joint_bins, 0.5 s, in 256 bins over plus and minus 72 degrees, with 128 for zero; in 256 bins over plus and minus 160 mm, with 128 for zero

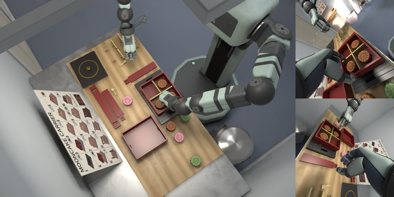R joints 93 71 92 120 57 -4 -91, 443 -221 175, 0 0 -100, 61 79 0, 18, tips 13 24 104, 18 55 105, 4 55 105, -10 56 102. L joints 115 24 40 96 9 -27 -96, 483 52 123, 0 0 -100, 1 100 0, 38, tips 12 -5 105, 13 -74 106, 5 -36 62, -8 -34 55. Torso joints 815. Base. Camera 806 310 1351, -21 -26 -94, -72 69 -3

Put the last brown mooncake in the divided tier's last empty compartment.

128 128 128 128 128 128 128 58 128 128 128 128 128 128 128 128 128 128 128 128 128 139 127 133 132 148 146 120 128 128 128 128 128 128 128 128 128 128 128 128 128 128 128 128
